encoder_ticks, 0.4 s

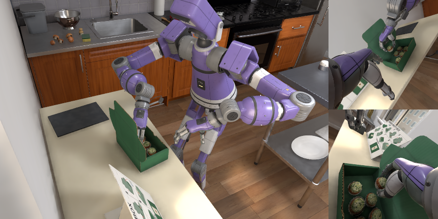R joints 85 34 -75 113 35 -64 43, 515 3 957, 18 3 -98, 80 58 17, 38, tips 14 19 124, 23 72 125, 7 72 125, -10 43 55. L joints 64 82 -45 130 85 -44 -4, 417 202 1016, 11 -13 -99, -66 73 -17, 96, tips 15 12 123, 21 -104 125, 4 -106 126, -13 -106 122. Torso joints 459. Base. Camera 1111 615 1772, -62 -50 -60, -66 75 5
3016,2439,1194,3337,2442,1319,2541,38,14,19,124,23,72,125,7,72,125,-10,43,55,2772,2976,1533,3525,3019,1545,2008,96,15,12,123,21,-104,125,4,-106,126,-13,-106,122,459,0,0,2048

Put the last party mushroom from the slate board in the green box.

2953,2377,1156,3231,2352,1404,2546,24,15,29,123,23,66,124,7,68,124,-10,43,55,2771,2977,1533,3525,3020,1546,2006,96,15,12,123,21,-106,124,4,-106,126,-13,-107,122,459,0,0,2048
